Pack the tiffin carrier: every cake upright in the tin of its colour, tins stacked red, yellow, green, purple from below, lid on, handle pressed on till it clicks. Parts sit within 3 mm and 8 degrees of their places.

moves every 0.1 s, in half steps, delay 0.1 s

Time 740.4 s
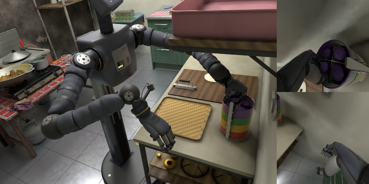C533 R504649381500600500580500440047t515516624i521578625m504579625r488579622l472581609e407622387 L602667454500597524400500501018t515477624i515431625m506457569r490459561l479460555e564618523

hold
Li500502500
Lt500499500i500501500
Lt500501500i500499500
Lt500503500i500498500
Lt500504500i500496500
hold
Li500497500m500500502r500500502l500500501
Lt500502500i500498500m500500504l500500502
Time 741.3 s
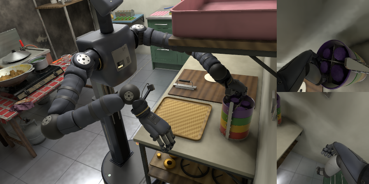C533 R504649381500600500580500440047t515516624i521578625m504579625r488579622l472581609e407622387 L602667454500597524400500501024t514481624i515426625m506457569r490459561l478460556e564618523

L498496501i500498500m500500504r500500502
L500484500m500500503r500500502l500500502
L500468500t501501500r500500502
L500450500m500500501r500500502e506470499
L500442500
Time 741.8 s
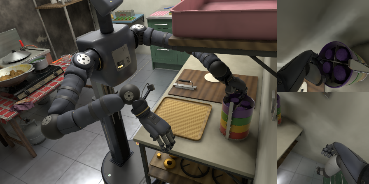C533 R504649381500600500580500440047t515516624i521578625m504579625r488579622l472581609e407622387 L602659454500597524400500501026t515482624i515424625m506457573r490459565l478460558e564615523

L501450502l501501501
L500468500
L500484500
hold
hold
